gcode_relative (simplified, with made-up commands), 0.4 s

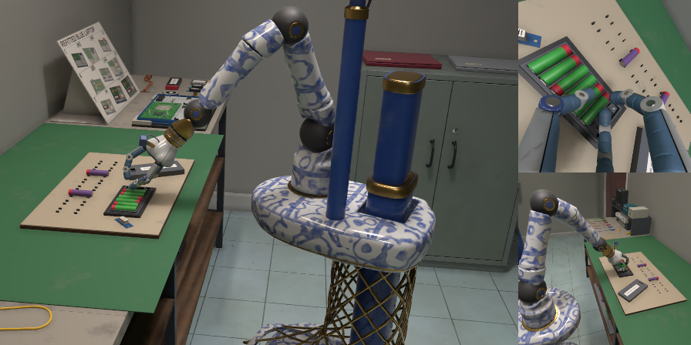R 437 371 61, 54 41 -73, 69 -72 11, 26, tips 0 -24 147, 14 8 144, -18 11 147. Base. Camera -512 1597 712, 40 -84 -37, -89 -44 5

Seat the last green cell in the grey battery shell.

G91 G1 X-1.0 Y6.1 Z-15.5 A0.0 B0.0 C0.0 S26.7
M100 (thumb) 0.0 1.4 -0.7
M100 (index) 2.2 1.1 1.1
